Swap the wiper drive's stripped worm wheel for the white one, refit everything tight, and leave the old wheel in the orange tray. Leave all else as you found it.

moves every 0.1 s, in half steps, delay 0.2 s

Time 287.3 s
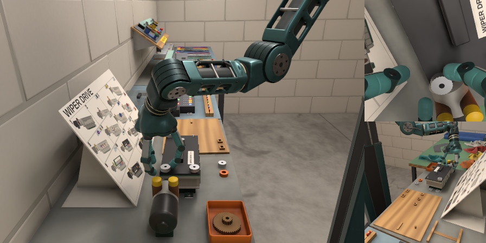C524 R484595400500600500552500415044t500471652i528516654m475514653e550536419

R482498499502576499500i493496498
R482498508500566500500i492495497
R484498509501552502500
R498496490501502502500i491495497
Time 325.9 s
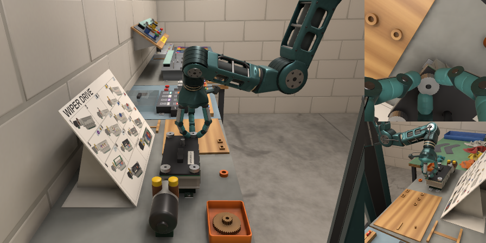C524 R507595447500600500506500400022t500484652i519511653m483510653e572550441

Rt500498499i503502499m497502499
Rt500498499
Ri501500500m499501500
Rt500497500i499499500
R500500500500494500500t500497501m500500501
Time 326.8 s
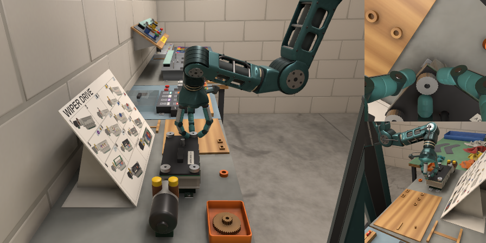C524 R506595447500600500516500401029t500478652i521512652m480512652e573551441

R498500501500422500500
R498500501501428502500
R500500500501454502500
R500500500
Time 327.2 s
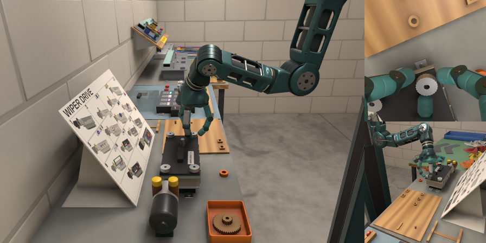C524 R506595447501600500567500426029t500477652i520512652m480511653e581552443

hold
hold
hold
hold
R502500499
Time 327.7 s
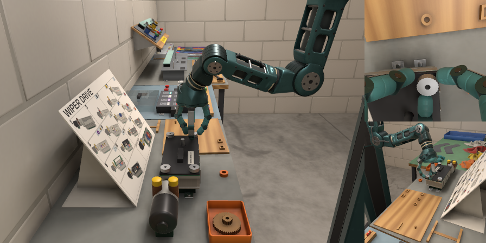C524 R506595447500600501581500441029t500477652i520512652m480511653e584553444

hold
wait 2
Rt500504500i496498500m504497500
hold
Rt500504500i496498500m505497500
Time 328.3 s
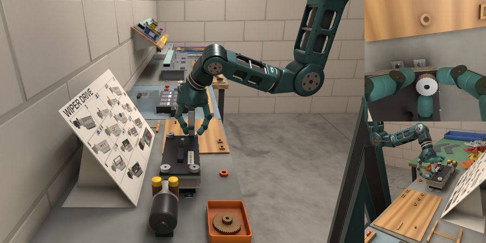C524 R506595447500600500581500441029t500477652i520512652m480511653e585553444

Rt500504500i501500500m500500499
Rt500504500m500500499
R501500502t500500499i499499500m503498499
Rt500509495i485491493m517490492
Rt500519489i473484483m529484482
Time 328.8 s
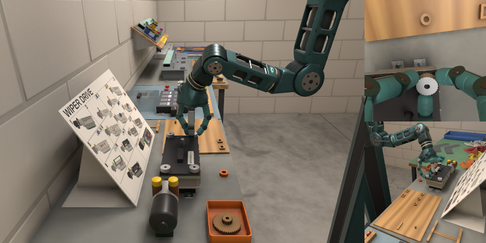C524 R506595447500600500581501441023t500483653i519511653m482511653e585553444

Rt500526484i466481474m536480472
hold
R503498501500518500500m534481474
R503498503500552500500
R503498503500578500500
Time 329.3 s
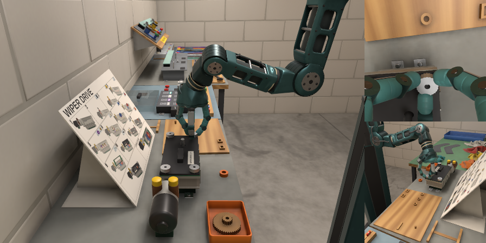C524 R506596446500600500580500439018t500485651i517510652m485509652e584553444

R503498503500588500500
R504498500500590500500
R504498500499590498500
R504498500501570497500
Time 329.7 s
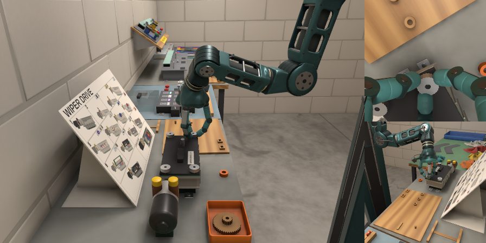C524 R506596447499600500536500407017t500485650i517510652m485509652e576551442

R504498500502534499500
R504498498
R504498498500504500500
hold
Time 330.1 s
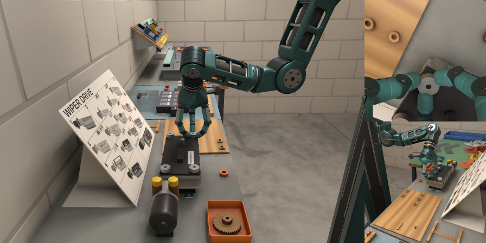C524 R506596447500600500498500400018t500485650i517510652m485509652e571550441

Rt500523486m533482474
Rt500512494i481489489m519490489
Rt500499500i499500500m501500500
Ri501500500m499500500
Rt500499500i502501500
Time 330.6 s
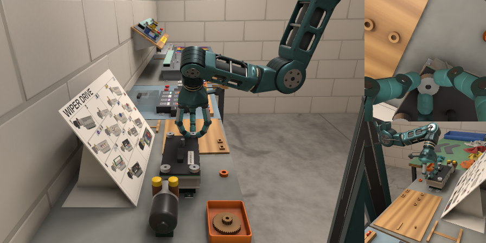C524 R507596447500600500497500400019t500485651i517510652m484509652e571550441

Rt500499499m500500499
Rt500498499i502501500m499500499
Rt500491500i507504500m492504499
Rt500490501i506503500m491505499
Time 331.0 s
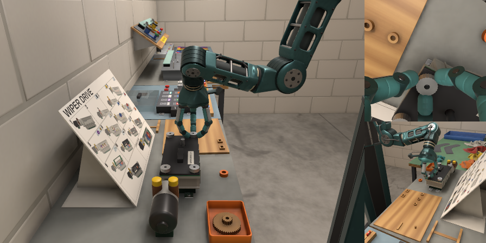C524 R507595447500600500497500400023t500482651i519511652m482510653e570550441

Rm494504500
Rt500497501
R503488497500490500500m500500501
R510470489500474500500
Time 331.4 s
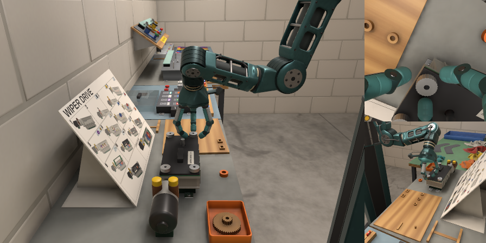C524 R507595447500600500497500400040t500472651i524514652m475515652e570550441

R535468469500462500500
R567482440500460500500
R588504422500464500500
R587528420500474500500
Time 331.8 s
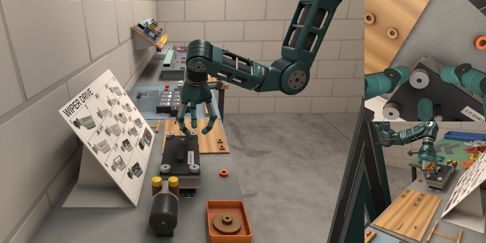C524 R512590442500600500517500401041t500472652i525514652m474515653e579552441

R567556438
R536584467499504498500
R510588489497518499500
R502570499497530499500
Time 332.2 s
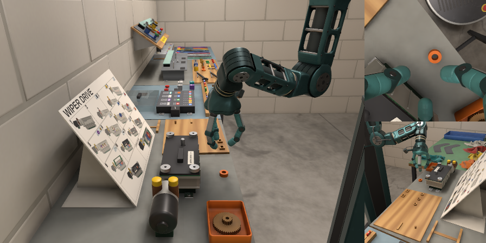C524 R527596428499600501532501405041t500472652i525514652m475515653e589553442

R500540500500528500500
R500516500500514500500
hold
hold
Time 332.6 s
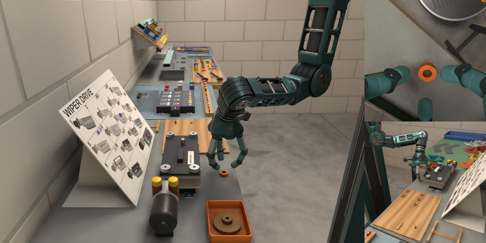C524 R529611427500600501515501401041t500472652i525514652m475515653e589553442

R500514500
R500530500
R500532500
R500524500
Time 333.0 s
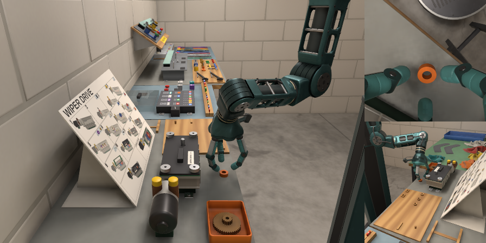C524 R529613427500600500514500401041t500472652i525514652m475515653e589553442

R502512499
hold
hold
hold
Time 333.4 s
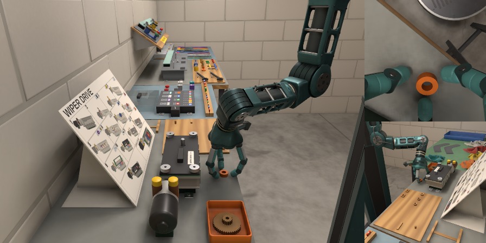C524 R529618426500600500514500401041t500472652i525514652m475515653e589553442

Rt500504500i496498500m505497500
hold
Rt500504500i496498500
Rt500504500i496498500m505497499
Rt500504500i496498500m505497500
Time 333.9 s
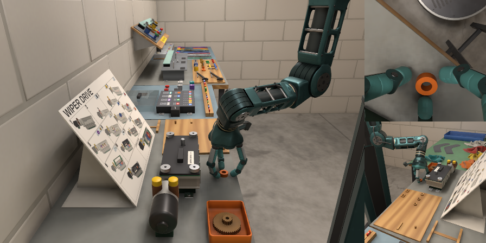C524 R529618427500600500514500401035t500475652i522513652m478513653e589553442

Rt500504500i496498500
Rt500504500i496498500m504498500
Rt500504500i496498500m505497500
Rt500501499i497498498m504498498
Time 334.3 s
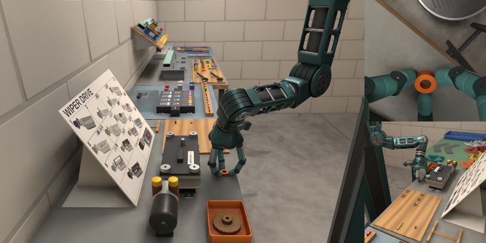C524 R529618427500600500514500401024t500479652i518511652m483510653e589553442

Rt500504498i493496496m507496496
R500502500t500507496i490494494m510494494
Rt500506498i493496497m507496496
R498488501500494500500t500505498
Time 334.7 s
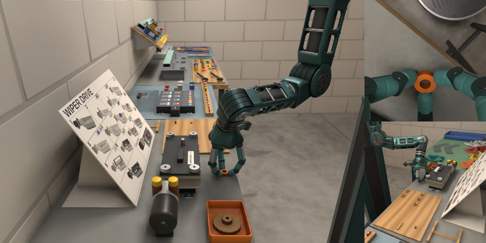C524 R529618427500600500514500401021t500480652i517510652m484509652e589553442

R498468501500484500500
R500442500500476500500
R503414501500474500500
R495398502500474500500
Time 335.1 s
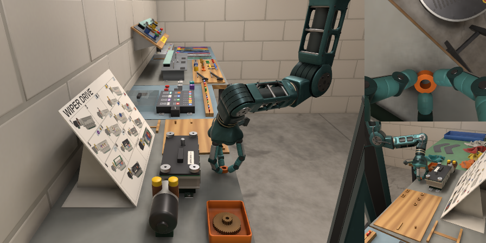C524 R529613427500600500522500402021t500481652i517510652m484509652e589553442

R482394504500472500500t500506497i491495496m508495496
R456412509500482500500t500507497i490494495m509494495
R420446516500500500500m510494495
R397476519502514499500t500507497i490494495
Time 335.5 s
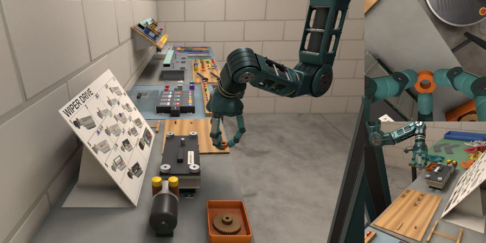C524 R526592427499600500541500409021t500481652i517510652m485509652e590553442

R391492522502516499500i490494495
R409500521500518500500
R437506515500524500500
R466506508501520502500
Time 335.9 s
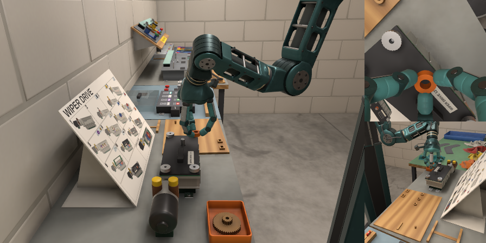C524 R505587432501600500533500405021t500481652i517510652m485509652e572550437

R488502503501510502500
hold
hold
hold
